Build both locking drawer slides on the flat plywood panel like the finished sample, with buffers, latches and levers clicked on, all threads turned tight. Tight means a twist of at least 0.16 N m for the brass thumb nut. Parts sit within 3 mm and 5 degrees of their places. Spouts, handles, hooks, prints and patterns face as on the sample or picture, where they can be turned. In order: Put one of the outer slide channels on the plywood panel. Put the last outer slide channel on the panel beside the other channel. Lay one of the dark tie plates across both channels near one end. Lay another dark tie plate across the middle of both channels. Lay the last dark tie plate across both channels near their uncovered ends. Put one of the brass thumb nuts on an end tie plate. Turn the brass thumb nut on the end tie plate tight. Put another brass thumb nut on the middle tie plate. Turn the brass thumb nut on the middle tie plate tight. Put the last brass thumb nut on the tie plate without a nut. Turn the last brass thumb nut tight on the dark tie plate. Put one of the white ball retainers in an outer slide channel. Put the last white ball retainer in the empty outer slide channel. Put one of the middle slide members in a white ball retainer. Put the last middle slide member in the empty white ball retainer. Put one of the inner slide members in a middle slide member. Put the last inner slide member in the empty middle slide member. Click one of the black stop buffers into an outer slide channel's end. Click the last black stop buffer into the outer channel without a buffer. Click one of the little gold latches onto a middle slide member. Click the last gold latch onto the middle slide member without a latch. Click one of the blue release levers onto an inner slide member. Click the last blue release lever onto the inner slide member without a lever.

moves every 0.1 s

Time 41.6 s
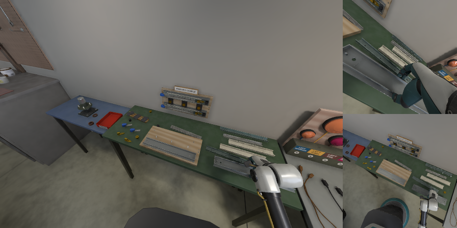C540 R602658318500600500536500593048t514518624i524579626m506582626r490541558l478541552e578634220

R499491500
hold
Rr500501499l500501499
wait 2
B500500502
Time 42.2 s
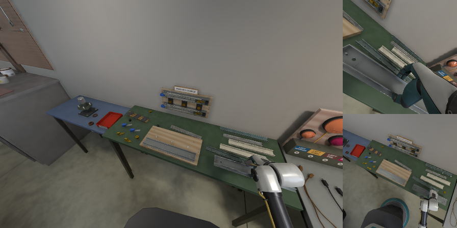C540 R602657318500600500536500593048t514518624i524579626m506582626r490542556l478542550e579634220

B500498507
B501496516
B502494525
B502492532
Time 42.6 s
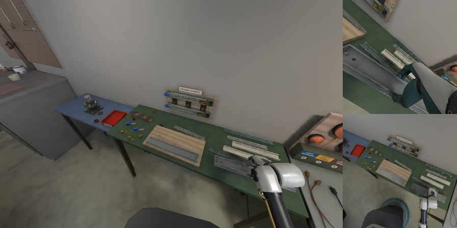C540 R603657318500600500536500593048t514518624i524579626m506582626r490542556l478542550e579634220

R499497501 B503489540
B504488548
B504487555
B504485561
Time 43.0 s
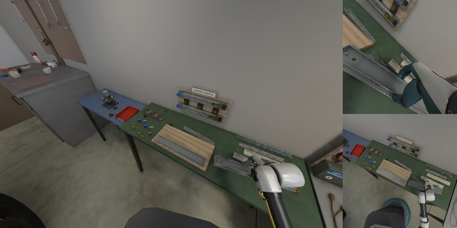C540 R602657318500600500536500593048t514518624i524579626m506582626r490542556l478542550e579634221

B505483567
B506482571
B506481575
B506480580
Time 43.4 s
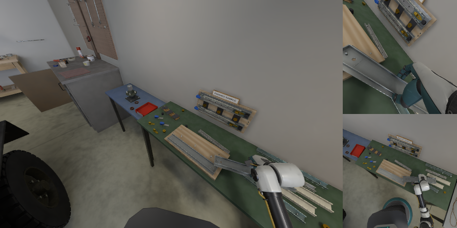C540 R602657318500600500536500593048t514518624i524579626m506582626r490542556l478542550e578634218

Rt507542484m500476492r499501500 B506480582
B507480584
B507480583
B507479584
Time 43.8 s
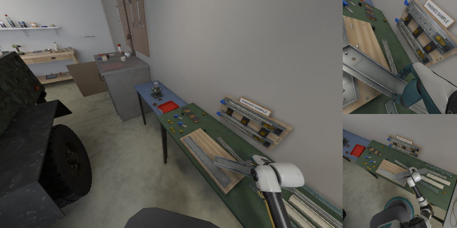C540 R602657318500600500536500593048t515518624i524579626m507582626r490543556l478542550e577634218

B506480582
B506480581
B506481578
B506481575
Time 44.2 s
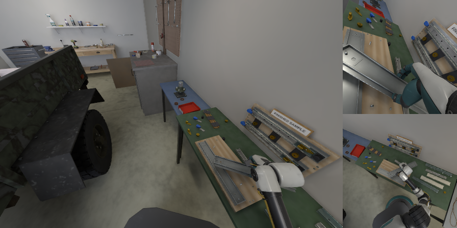C540 R602657318500600500536500593048t515518624i524579626m507582626r490543556l478542550e579634221

B506483569
B505484565
B504486558
B504487552
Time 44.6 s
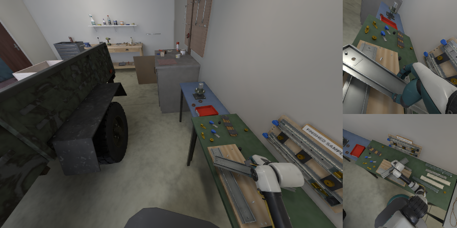C540 R602657318500600500535500593048t515518624i524579626m507582626r490543556l478542550e577634219

B503489546
B502491538
B502492530
B502494521
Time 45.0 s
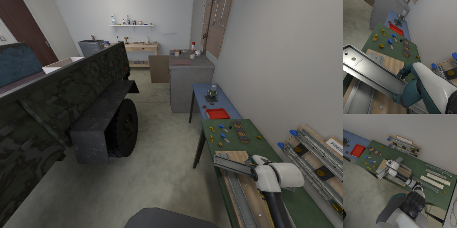C540 R602657318500600500535500593048t515518624i524579626m507582626r490543556l478542550e578634220

B501497513
hold
hold
hold
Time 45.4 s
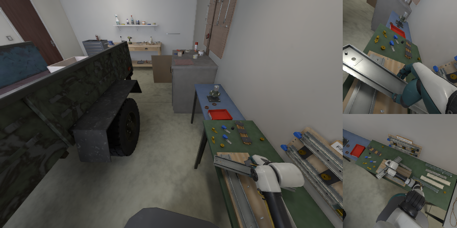C540 R602657318500600500536500593048t515518624i524579626m507582626r490543556l478542550e579634221

hold
hold
hold
hold
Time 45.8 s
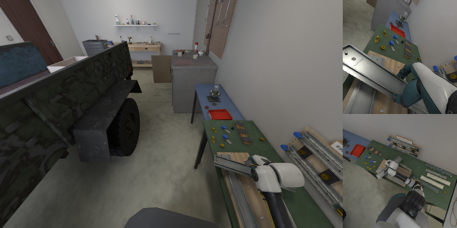C540 R602657318500600500536500593048t515518624i524579626m507582626r490543556l478542550e579634221

hold
R498496500500499500500
R499496498500495500500
R501497497500490500500
R503497495500482500500
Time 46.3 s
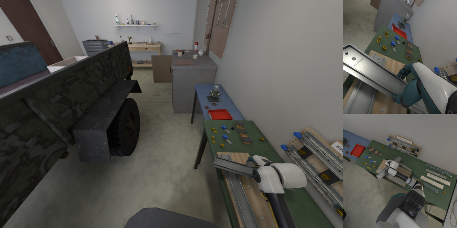C540 R603657317499600500532500595048t515518624i524579626m507582626r490543556l478542550e583632219

R504497493500477500500
R504496492500474500500
R504496492500473500500
R504496493501473500500
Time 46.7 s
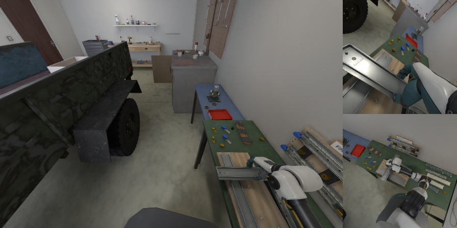C540 R604657315500600500497500600048t515518624i524579626m507582626r490543556l478542550e598621212

R504497493501473500500
R504496493500473500500
R504496493500473500500
R504496493500473500500
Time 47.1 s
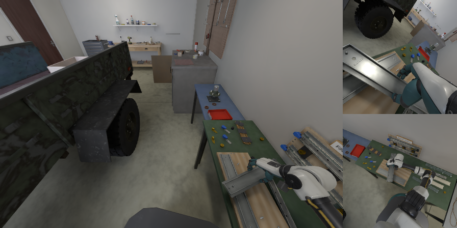C540 R606657312500600500461500592048t515518624i524579626m507582626r490543556l478542550e608609211

R504497493500473500500
R504497493500472500500
R504496493501472500500t507542484i497475494
R504496493501473500500
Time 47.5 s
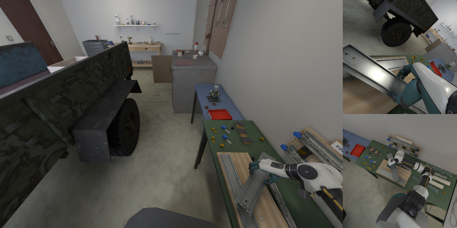C540 R608657309500600500430500572048t515518624i524579626m507582626r490543556l478542550e611606216

R504497493500473500500
R504497493500473499500
R504497493500473499500
R504496492500473500500
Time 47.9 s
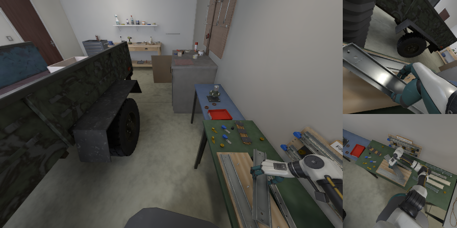C540 R610657306500600501409500542048t517518624i524579626m506582626r490543556l478542550e609609223

R503497492500473500500
R503496493500475500500
R503497494500479499500t504542484
R502496496499485499500
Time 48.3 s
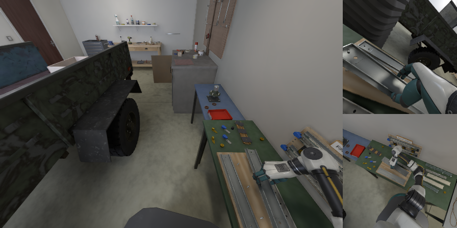C540 R612657304499600501401499513048t517518624i524579626m506582626r490543556l478542550e606612232

R501497497499491499500
R499497498500496500500
hold
R499496499
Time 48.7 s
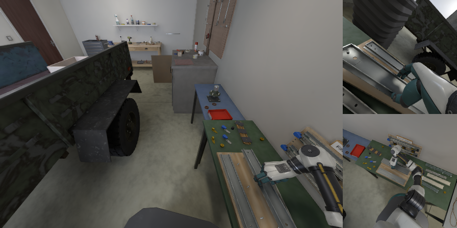C540 R613657303500600500400500501048t516518624i524579626m506582626r490543556l478542550e605613234

Rt503542484i498475494
hold
hold
hold
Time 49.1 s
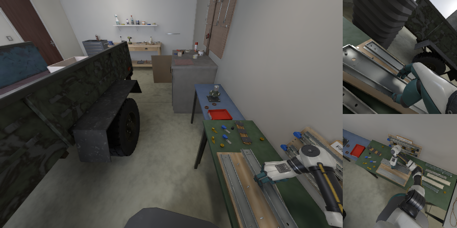C540 R613657303500600500400500501048t514518624i524579626m507582626r490543556l478542550e605613234

R498496499
hold
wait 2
R497501497500501500500
R496507496500502499500
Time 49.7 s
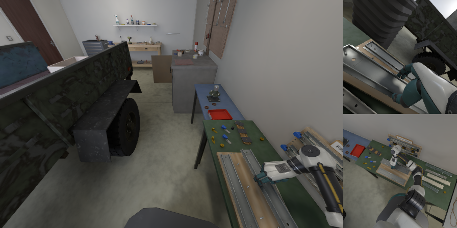C540 R613657303500600500400500502048t514518624i524579626m507582626r490543556l478542550e605613234

R496514496
R497518498500501500500
R498518499
R499514500
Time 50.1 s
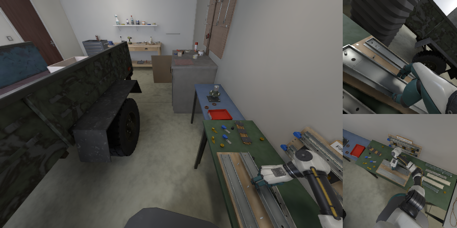C540 R612664302500600500400500503048t514518624i524579626m507582626r490543556l478542550e603616233

R499508500
R499504500t506542484m499476492
hold
hold
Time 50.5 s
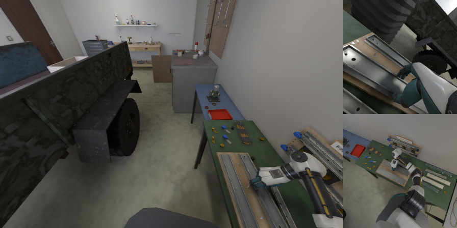C540 R612668302500600500400500503048t514518624i524579626m507582626r490543556l478542550e601618234

hold
R499497500
R499498500
R499499500
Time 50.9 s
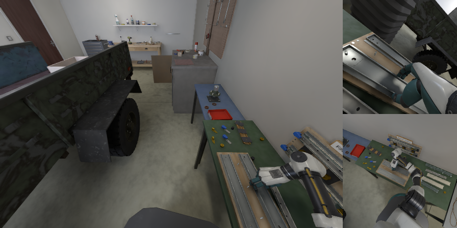C540 R612669302500600500400500503048t515518624i524579626m506582626r490543556l478542550e601618234

R499500500
R499500500
R498500499
R499500499
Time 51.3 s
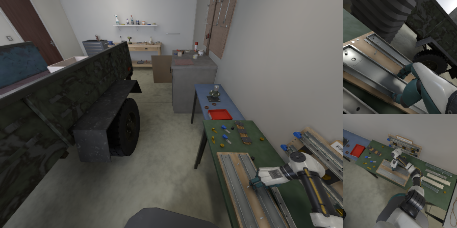C540 R612670302500600500400500503048t515518624i524579626m507582626r490543556l478542550e601618235

hold
R499498500
hold
R499497499499500500500
hold
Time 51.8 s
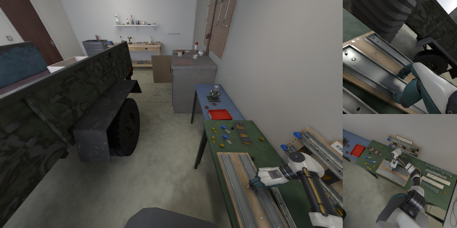C540 R612670302500600500400500503048t515518624i524579626m506582626r490543556l478542550e600618235

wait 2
R499499500t503522495i499487498m499487497
Rt500501500i500501500m500500501
Rt500498500i500502500m500502500
Rt500496500i500505500m500505500
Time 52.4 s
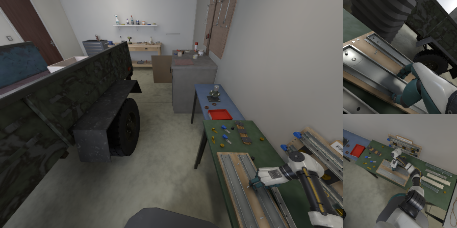C540 R612670302500600500400500503050t514516624i524580626m506582626r490543556l478542550e600618236

Rt500489500i500508500m500508500r500499502l500499501
Rt500491500i500503500m500508500r500500504l501498505
Rt500495500m500501500r500499504l500499504
Rt501501500i500498500m500499499r500498506l501498506
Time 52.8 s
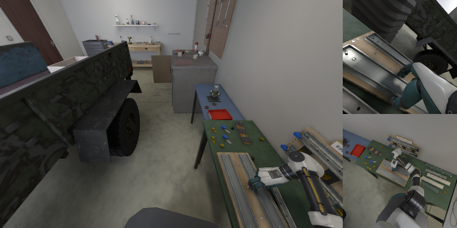C540 R612670302500600499400500503065t514508624i524586626m506589626r490542559l478540553e600618236

Rm500498499
Rr500500503l501499504
Rt500501500r500500502
Rr500500502
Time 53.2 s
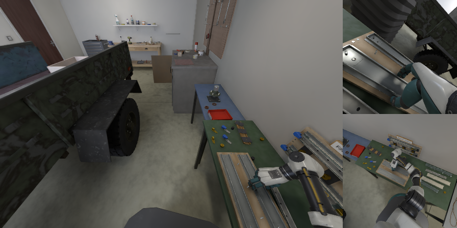C540 R612670302500600499400500503061t515509624i524584626m506587625r490541564l479539559e600618236

R499495499
R499487499l500500501
R499477499m500499500r500500501
R499467500m500497500
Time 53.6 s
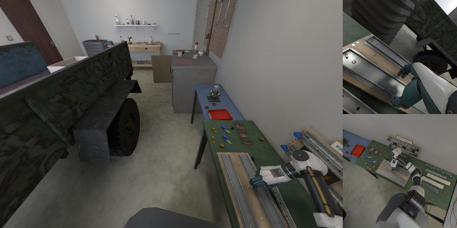C540 R612665302500600500400500503061t515510624i524584626m506586625r490540566l478539560e602617235

R498467500
R499473500
R499484499
hold
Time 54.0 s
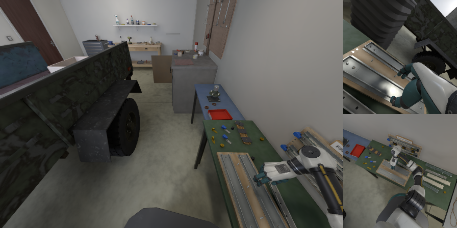C540 R612656302500600500400500503060t515510624i524584626m506584625r490541566l478539560e606613233

hold
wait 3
Ri500501500m500499500
Rt500495501i498506501m499489497
Rt500487500i495514500m499468479
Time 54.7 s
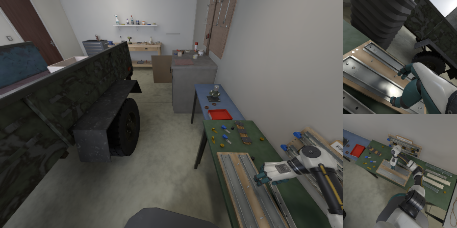C540 R612656302500600499400500503061t515507625i523588626m506577623r490541566l478539560e606613233

Rt500481499i494518498m500463461
Rt500483498i493515497m501473456
Rm501489473
hold
